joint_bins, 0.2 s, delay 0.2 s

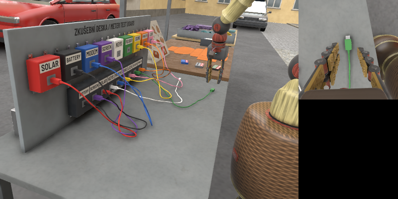R joints 53 -9 42 108 -20 35 80, 251 -387 75, -10 -19 -98, -89 46 0, 40. Torso joints 107. Base. Camera 539 814 435, 3 -92 -39, -99 -7 8

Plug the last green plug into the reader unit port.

128 128 128 128 128 128 128 78 128 128 128 128
